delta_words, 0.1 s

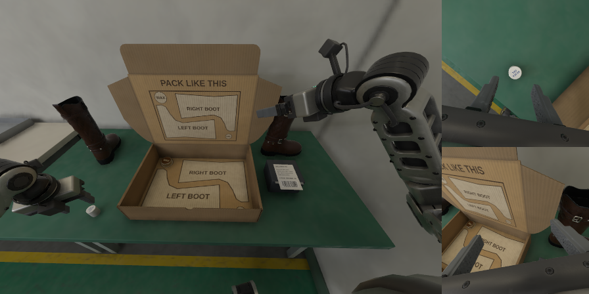R 155 188 372, -42 55 72, 85 -3 52, 110. L -435 431 216, -12 97 23, 88 0 48, 54. Base. Head -12 42. Camera 525, 0 67 74, 100 0 0

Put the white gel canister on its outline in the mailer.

R right 16 up 9 away 4 tipnear 1 cw 8 tipleft 1 L right 0 tipaway 0 B500500500
